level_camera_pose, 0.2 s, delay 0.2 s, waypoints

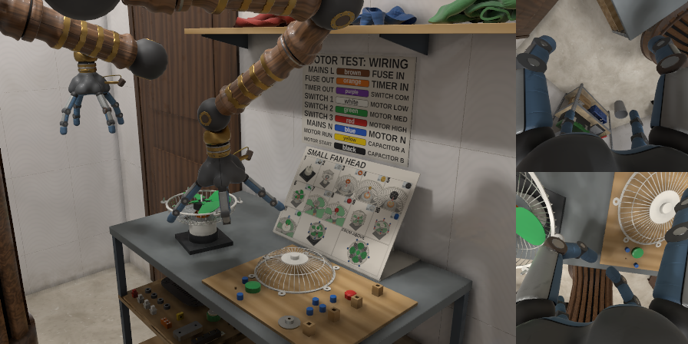R -88 479 1188, 8 99 7, 7 7 -100, 29, tips 0 -24 163, 144 0 159, 0 24 163, -146 0 158. L -573 310 1640, 0 100 0, 77 0 -64, 195, tips 0 110 179, 110 0 179, 0 -110 179, -110 0 179. Base. Camera 634, 0 28 96, 100 1 0
R478620547508599507507507400029t500500500i500500500m500500500r500500500 L357577660500600500577500436195t500500500i500500500m500500500r500500500 B500500500

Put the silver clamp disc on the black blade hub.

R491630522505600505484505401028i502500498
